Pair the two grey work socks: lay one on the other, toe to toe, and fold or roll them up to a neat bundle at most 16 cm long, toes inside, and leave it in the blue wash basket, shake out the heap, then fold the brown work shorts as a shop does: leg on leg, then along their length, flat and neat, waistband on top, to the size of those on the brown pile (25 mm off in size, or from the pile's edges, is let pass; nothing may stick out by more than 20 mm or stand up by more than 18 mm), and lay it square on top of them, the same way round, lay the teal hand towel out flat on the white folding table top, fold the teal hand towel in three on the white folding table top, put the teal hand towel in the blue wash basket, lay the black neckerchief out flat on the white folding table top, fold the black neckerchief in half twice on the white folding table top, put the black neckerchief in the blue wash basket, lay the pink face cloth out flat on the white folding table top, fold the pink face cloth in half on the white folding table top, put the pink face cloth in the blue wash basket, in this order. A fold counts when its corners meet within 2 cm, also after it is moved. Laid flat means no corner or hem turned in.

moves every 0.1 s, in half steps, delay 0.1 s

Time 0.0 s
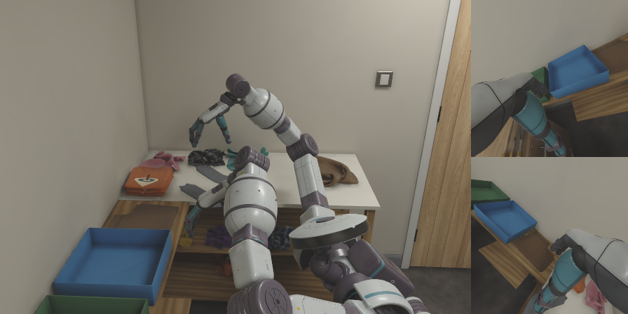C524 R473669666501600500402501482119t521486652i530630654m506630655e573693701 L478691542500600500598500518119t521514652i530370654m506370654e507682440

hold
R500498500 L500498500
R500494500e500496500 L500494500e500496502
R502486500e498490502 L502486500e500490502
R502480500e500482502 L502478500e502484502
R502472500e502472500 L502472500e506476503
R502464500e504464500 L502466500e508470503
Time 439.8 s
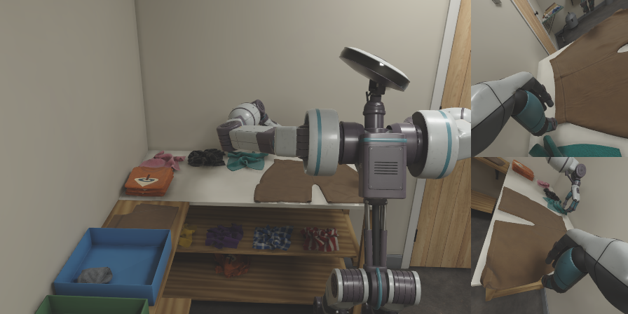C524 R670726714501600501416500555028t521534653i530582655m506582654e781641637 L554731803500600506401501487029t521466653i530418655m506417655e495674694

R520520434498474500500 L498506498502528502500
R515518449498480500500 L498506498502520500500
R509512465498486500500 L498504500500514500500e513492509
R506506482498492500500
L500500500500504502500
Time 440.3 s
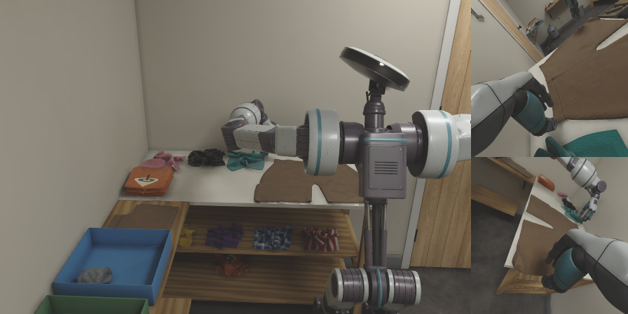C524 R673730702501600501409500540028t521534653i530582655m506582654e784643628 L554732803501600507400501503029t521466653i530418655m506417655e499673697

R500502500
L500500500500500500500
R498500500t500502500i500498500m500498500
R491500493500504500500t500505500i500495500m500495500
R479502484500510500500t501508498i500495498m500498499
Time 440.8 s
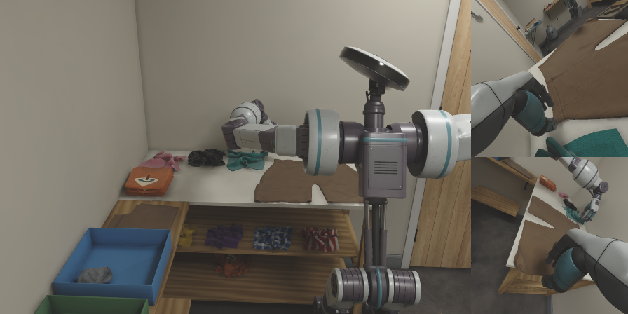C524 R673730702501600500409501541024t521535653i530580655m506580654e784643629 L553732803501600507400500504029t521466653i530418655m506417655e499673697

R468506475500516500500t500501500i500499500m500499500
R459510468500520502500t500501500i500499500e495500514
R453514464500524502500t501510497i500493498m500496499e492506519
R453520464500528500500t500499500i500500501m500499500e494520522
R459528468500530500500t500502500i500499500m500499500e494534522
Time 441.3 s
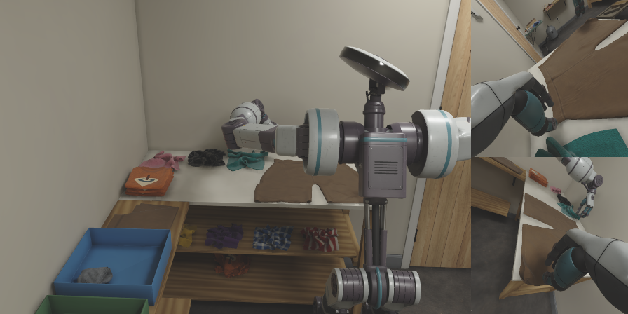C524 R663733694501600500418501558011t522544651i530574653m506577654e782646633 L553732803501600507400500504029t521466653i530418655m506417655e499673697

R468532477500530502500t500508498i500495499m500497499e492534521
R481534486500526502500t500498501i500499500m499500500
R493538493500520502500i500503501m500501501
R498544498500512500500t499492502 L500502500
R500544500502506500500
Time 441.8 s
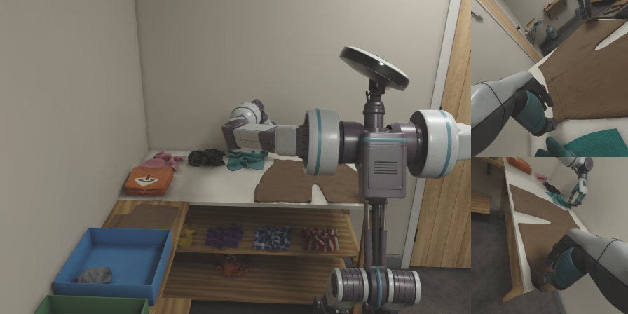C524 R658742690500600499432501573016t522540653i530576654m506577655e780654637 L553732803501600507400500504029t521466653i530418655m506417655e499673697

R500538500502504500500
R500526500
R500514500
hold
hold
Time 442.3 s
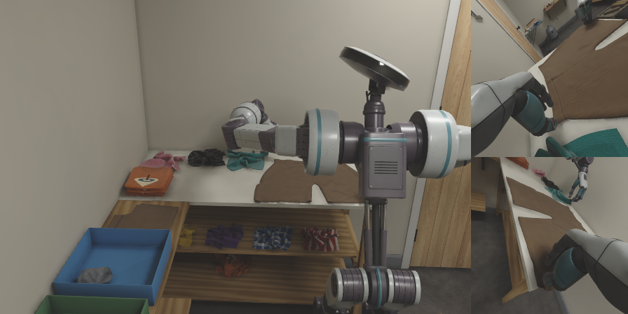C524 R658748691500600500433500574018t521539653i530577655m506577655e780658637 L553732803501600507400500504029t521466653i530418655m506417655e499673697

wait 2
R500502500
R500504500
R500504500
R500504500
R500504500
R500504500
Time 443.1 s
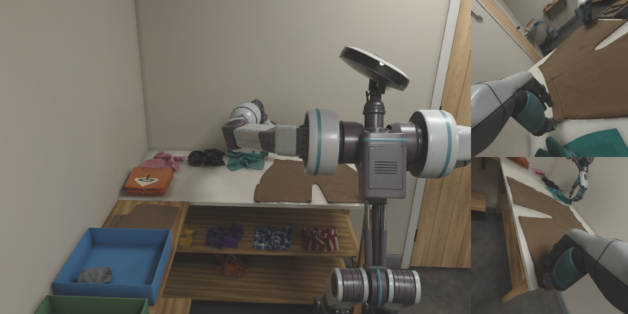C524 R658749691500600500433500574018t521539653i530577655m506577655e780658637 L553732803501600507400500504029t521466653i530418655m506417655e499673697

R500504500
hold
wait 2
R500502500
R500504500
R500504500
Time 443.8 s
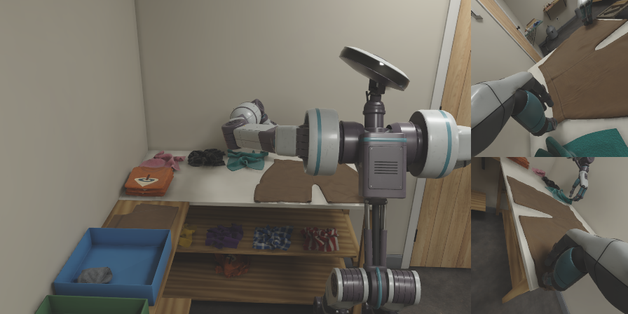C524 R658750691500600500433500574018t521539653i530577655m506577655e780659637 L553732803501600507400500504029t521466653i530418655m506417655e499673697

R500504500
R500504500
hold
Ri500501500
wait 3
R500504500t500496500i500505500m499504499
Rt500491500i500510500m499508499
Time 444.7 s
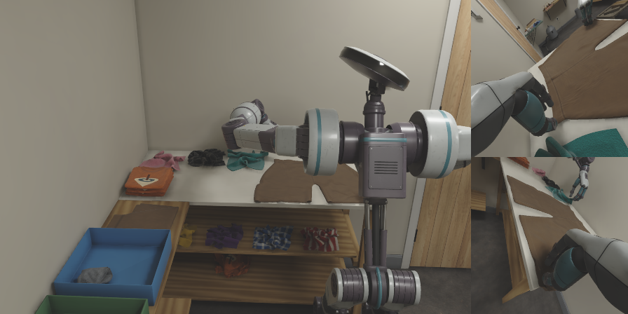C524 R658751691500600500433500574019t521538653i530578654m506578654e780659638 L553732803501600507400500504029t521466653i530418655m506417655e499673697

Rt500486500i500514500m500512500
Rt501486501i500513500m500508501
Rt501488501i500509500m500503501
Ri500506500
Rt500494500m500501500
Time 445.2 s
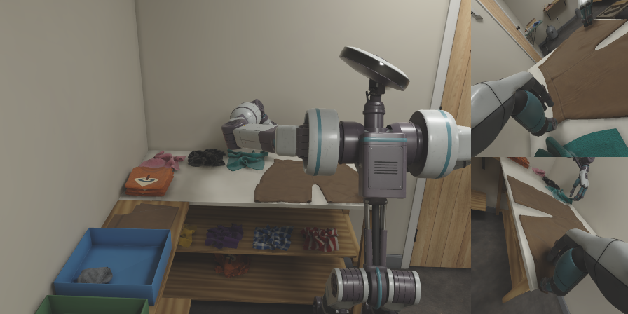C524 R658751691500600500433500574045t522525653i530593654m505587654e779659638 L553732803501600507400500504029t521466653i530418655m506417655e499673697

R500504500t500499500i500504500m501500500
Rt500510499i500496500m500498500
Rt501520497i500489499m500495499
Rt502529493i500482497m500492498
Rt502523494i500485497m500492498
R500504500t501508498i500493499
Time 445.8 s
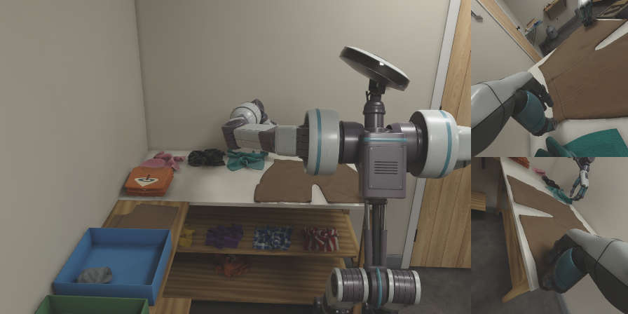C524 R658751691500600500433500574013t523548649i530581652m506581653e779659638 L553732803501600507400500504029t521466653i530418655m506417655e499673697

Rt499495502i500501501m500498500
Rt499491504i500504502m500499501
Rt499492504i500505502
Rt499494503
R502504500m500499501
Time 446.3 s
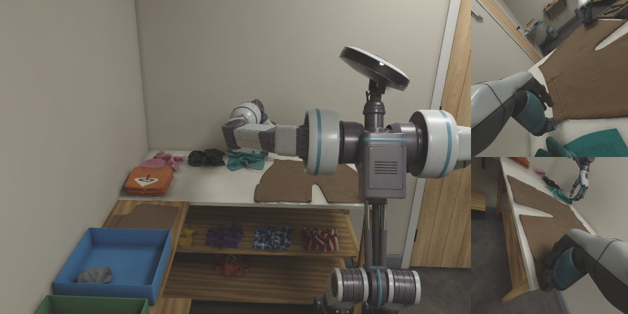C524 R658751691500600500433500574014t522544652i530579653m506577653e779659638 L553732803501600507400500504029t521466653i530418655m506417655e499673697

Rt499496501i500503501
hold
Rt499496501
hold
Rt500496501i500503501
R500498500t500496501m500501501
R500492500500498500500t500493501m500503501
R500482500500496500500t500492501m500505501
R502470500498494500500m500505500
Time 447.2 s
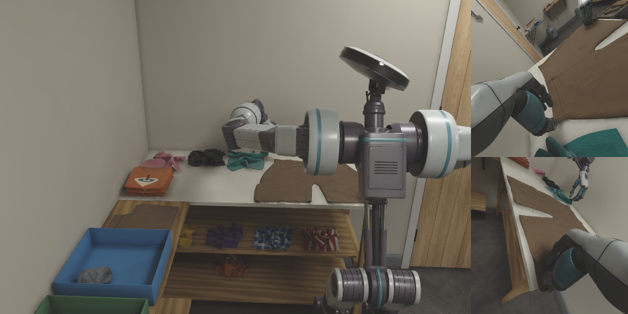C524 R658750691500600500432500574022t522538653i530583654m506579655e780658637 L553733803501600507400500504029t521466653i530418655m506417655e499673697

R500460500500490500500t500496500
R500456502500488500500
R499456508500484498500m500501500
R498460522498480498500
R497466532498478500500e492462523
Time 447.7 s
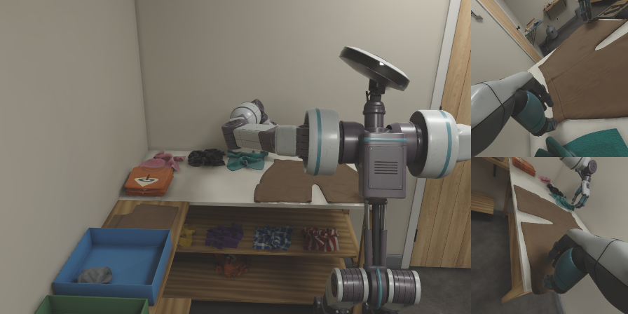C524 R658740691500600500425500566030t522533653i530583654m506583655e780651637 L553732803501600507400500504029t521466653i530418655m506417655e499673697

R494472540500480500500e489464529
R495478538500484500500
R495484530500488500500
R498490520500492502500
hold
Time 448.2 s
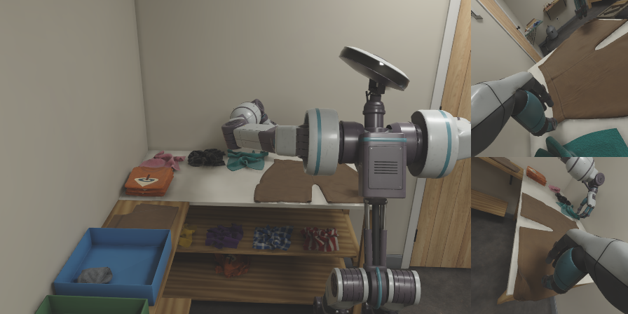C524 R657734700500600500416500554030t522533653i530583654m506583655e778645643 L553733803501600507400500504029t521466653i530418655m506417655e499673697

R500500502500500500500
hold
hold
Le498490502
Le494472503
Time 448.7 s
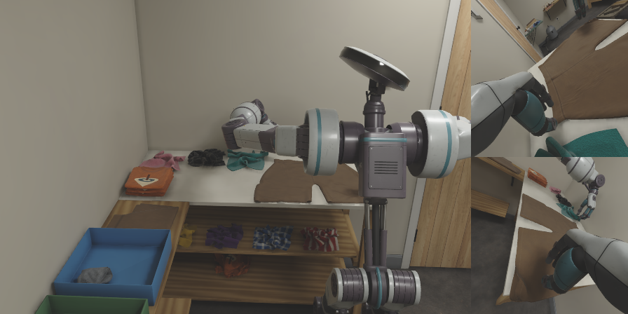C524 R657733701500600500415500553030t522533653i530583654m506583655e778645643 L553733803501600507400500504029t521466653i530418655m506417655e499673697

Le492460505
Le493456507
L502500498e495456508
Le497456508
Le499458508
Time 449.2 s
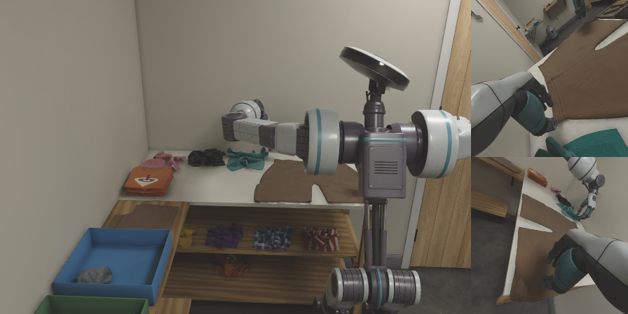C524 R657733701500600500415500553030t522533653i530583654m506583655e778645643 L553732803500600507400500504029t521466653i530418655m506417655e497662699

L500502500e501458508
Le503456508
Le507456511
Le509458511
L502500498e509460509
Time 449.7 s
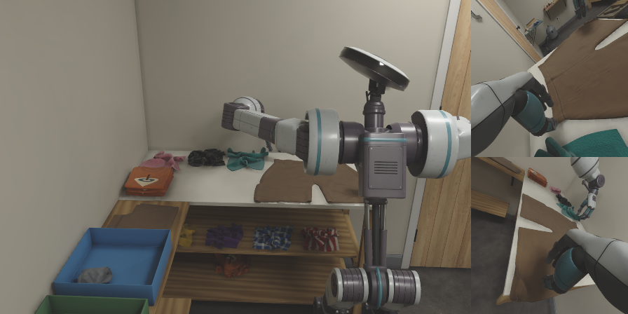C524 R657733701500600500415500553030t522533653i530583654m506583655e778645643 L553732803500600507400500503029t521466653i530418655m506417655e499651701

Le511458509
Le515458511
L500500500e517464514
Le519460512
L500502498498500500500e523462512
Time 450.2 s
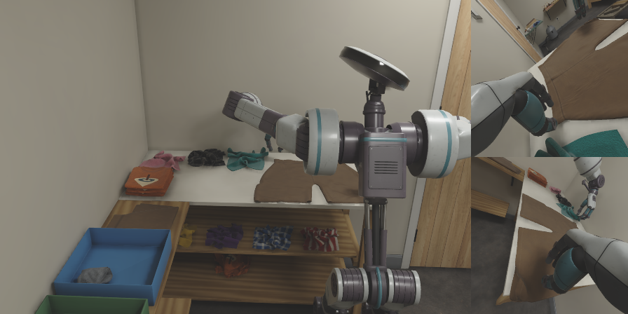C524 R657733701500600500415500553030t522533653i530583654m506583655e778645643 L553732803500600508400500503029t521466653i530418655m506417655e502640703

Le519470510
hold
hold
hold
hold
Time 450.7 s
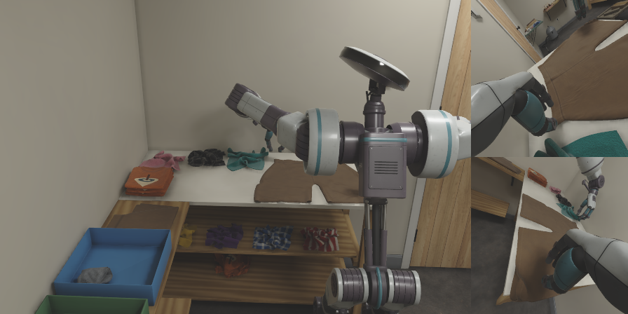C524 R657733701500600500415500553030t522533653i530583654m506583655e778645643 L553732803500600507400500503029t521466653i530418655m506417655e505636705

hold
R488500499500498500500t500502500i500498500m500497500 Lt500498500i500502500m500502500
R470500499500496500500t500503500i500499500m500498500 Lt500495499i500503499m500502499
R448500499500494500500t501512497i500493498m500496498 L500500502t500499500i500501500m500502500e496508498
R430502500500492500500t500501500i500499500m500499500 Lt500498500i500502500m500501500e494516499
R414502498500490500500t500504499i500497499m500497499 L498502502t501492498i500505499m500503499
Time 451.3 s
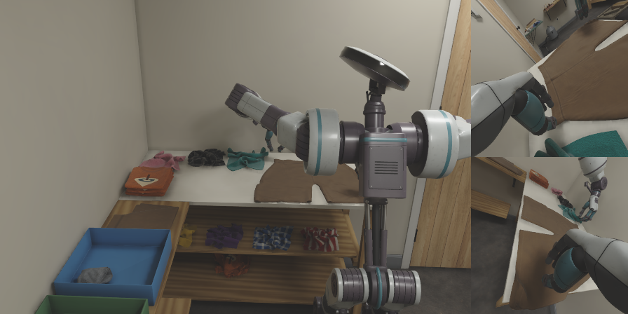C524 R650733701500600500414500551019t522540652i530579653m506580654e773646653 L554732803500600507400500503024t521464653i530420654m506419654e504638704

R406500498500488500500t499495502i500503501m500501501e440506591 L498504502t500499500i500501500m500501500e496514500
R402500495500488500500t500500501i500500501m500499500e432506592 Lt500503500i500498500m500499500e498516500
R400500495500488500500t501508498i500495499m500497499e428508590 L500504502i500497501e496514500
R400500495500488502500t500499500i500500501m500501500e424514586 Lt500503501e498516500
R400500497502488502500i500502501e421512579 L500504502e496516500
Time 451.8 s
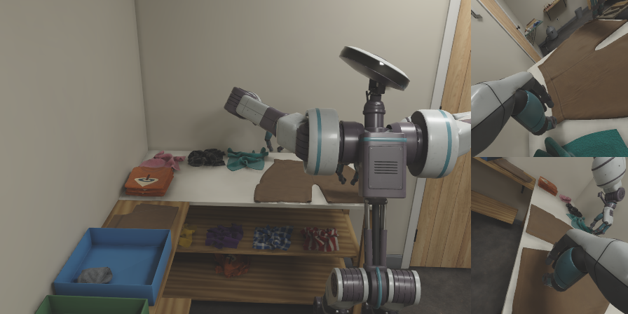C524 R625734700501600499409501541015t522542652i530577654m506578653e755648676 L553733803500600507400500503024t522464653i530420655m506420654e503641704

R400500497502488502500 L500502502498500500500e500518500
R400500497500488500500i500501500 L500506502e500518498
R400500495500488500500 L500504502e500514500
R402502495502488502500 L498506502e498514500
R402500495502488502500 L498504502e498514500
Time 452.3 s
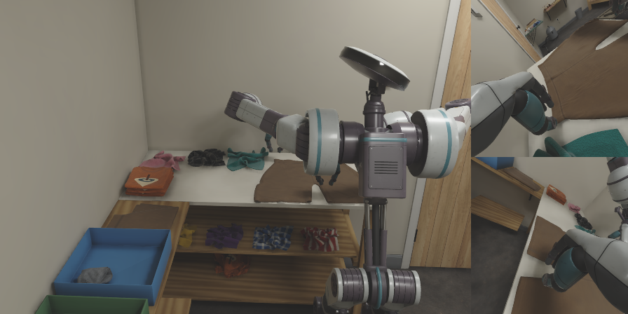C524 R599734699501600499405501531023t521536653i530580655m506580654e732650695 L553734804500600506400500503025t522464653i530420655m506419654e503645704

R402500495500488502500 L500506500e498516500
R402498497500490502500 L500502502e500514502
R402504495500490500500 L498508502e500516500
R402506495502492500500 L498508502e498518500
R400506495502492502500 L500506502e500516502
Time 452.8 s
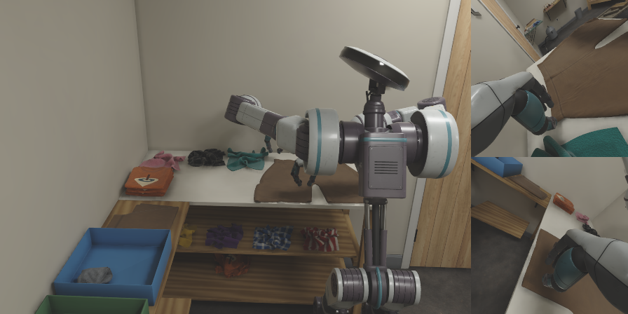C524 R574734698501600499402501522023t521536653i530580655m506580654e706652706 L553736804500600506400500504025t522464653i530420655m506419654e503649704

R402508493500492502500 L500508502e502514502
R402510493500492502500 L500508502e502516502
R402512493502492502500 L500510502e502518502
R402514495502492502500 L498512502e502520502
R402514495502492500500 L500512502e502516500
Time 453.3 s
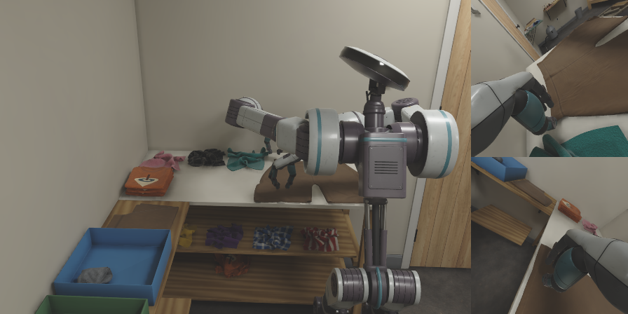C524 R548737696500600500401500515023t521536653i530580655m506580654e681655711 L553738805501600505400500503025t522464653i530420655m506419654e503653704

R404516493500492500500 L500512502
R412514492500492502500e422552495 L500512502
R424514495500494502500e443584487 L498512502
R444512499502496502500e461588483 L500508502
R462506499502496502500e473568484
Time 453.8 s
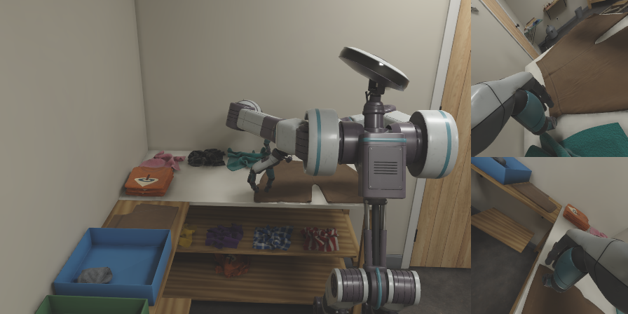C524 R525741695501600499400501508023t521536653i530580655m506580654e662669710 L552741805500600506400500503025t522464653i530420655m506419654e504656704

R480504498e487540489 L502502500
Re496518496
hold
hold
R500504502e502512496 L500504502
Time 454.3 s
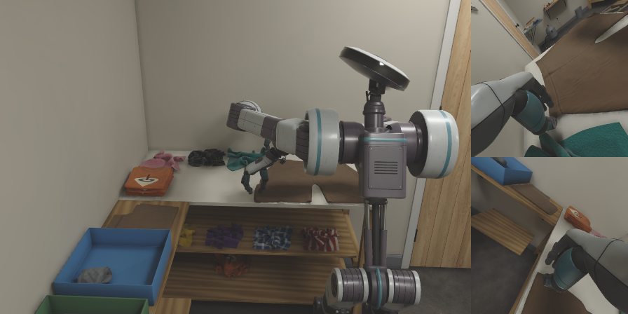C524 R522742695500600500400500506023t521536653i530580655m506580654e660674708 L553741805500600506400500503025t522464653i530420655m506419654e504656704

R500510504e503528492 L500510502498502500500
R499520508e501538490 L500518502
R499524510e501540488 L502524504498502502500
R499526510e499540486 L500526504498504502500
R497524510e499540486 L500524504
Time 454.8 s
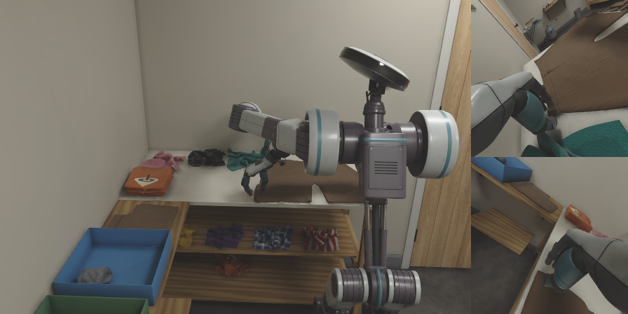C524 R521745696500600500400500506023t521536653i530580655m506580654e660683706 L553745806500600504400500505025t522464653i530420655m506419654e508659706

R497522508502502500500e499538486 L500520502498502500500
R497516506e499532488 L500514502
R500506504e499518492
hold
L500502500
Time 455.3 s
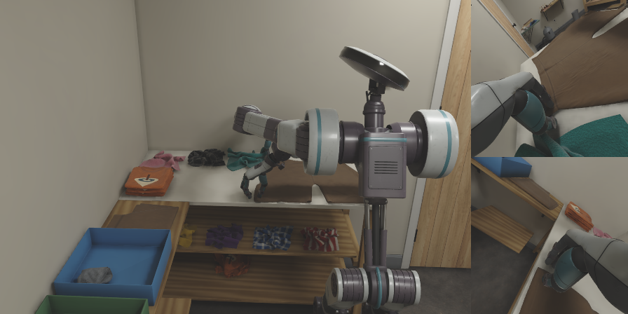C524 R521749698500600500400500507023t521536653i530580655m506580654e660689703 L553749807500600503400500506025t522464653i530420655m506419654e511661707

hold
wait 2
R500502500 L500504500
R500504500
R500506500
L500506500i500499500
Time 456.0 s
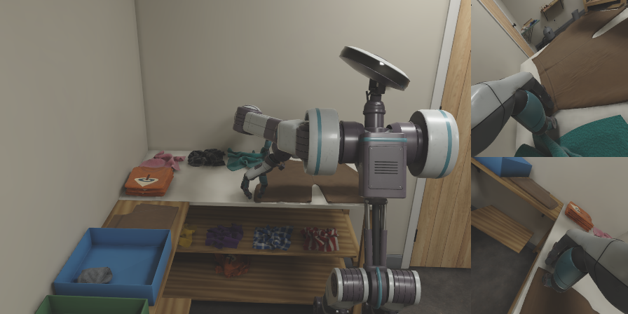C524 R521750698500600501400500507023t521536653i530580655m506580654e660690703 L553749807500600503400500506024t522464653i530420655m506419654e511661707

R500506500
R500506500
R500506502
R500506502t500499500
hold
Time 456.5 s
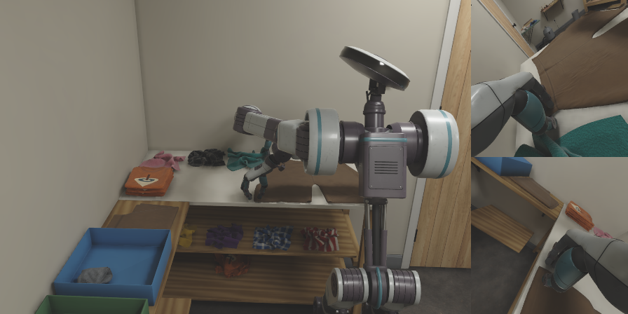C524 R521751698500600500400500507024t521536653i530580655m506580654e660690703 L553749807500600503400500506024t522464653i530421654m506420655e511662707

Li500498501m500500501
Rt500499501
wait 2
Rt500502500i500496500m500497500 Lt500496500i500503500m500504500
Rt500505500i500494500m500496501 Lt500494500i500505500m500506500
Rt500505500i500494500m500496500 Li500505500m500506500
Rt500505500i500494500m500495500 Lt500495500i500506500m500506500
Rt500505500i500494500m500495500 Lt500495500i500506500m500506500
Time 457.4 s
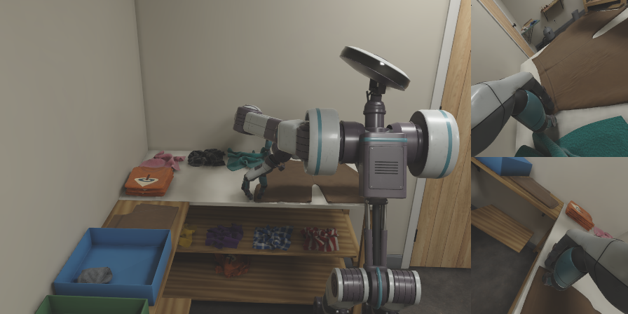C524 R521751698500600500400500507015t521540654i530574655m506576655e660690703 L553749807501600503400500506014t522459653i530425655m506425655e511662707

Rt500506500i500494500m500495500 Lt500495500i500506500m500506500
Rt500506500i500493500m500495500 L496508502t500495500i500507500m500507500
R498506502t500507500i500493500m500495500 Lt500495500i500507499m500507499
Rt500507499i500493499m500495500 L496508502t499495500i500507499m500507499
Rt501508499m500495500 Lt499495500i500502499m500505499
